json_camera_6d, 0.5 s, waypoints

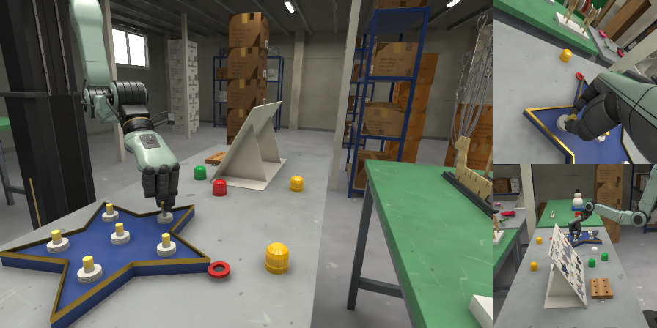R -187 88 612, -3 96 28, 64 24 -73, 2, tips 19 41 148, 22 69 150, 8 54 76, -13 51 67. Base. Camera 330, 3 -96 -28
{"arm": {"position": [-0.187, 0.088, 0.612], "rotation": [0.770, -0.156, 0.619, 0.637, 0.235, -0.734], "gripper": 0.002, "thumb": [0.019, 0.041, 0.148], "index": [0.022, 0.069, 0.150], "middle": [0.008, 0.054, 0.076], "ring": [-0.013, 0.051, 0.067]}, "base": [0.000, 0.000, 0.000]}

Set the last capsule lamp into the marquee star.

{"arm": {"position": [-0.188, 0.095, 0.615], "rotation": [0.770, -0.156, 0.618, 0.637, 0.234, -0.734], "gripper": 0.000, "thumb": [0.020, 0.049, 0.146], "index": [0.023, 0.061, 0.147], "middle": [0.008, 0.054, 0.077], "ring": [-0.013, 0.051, 0.067]}, "base": [0.000, 0.000, 0.000]}
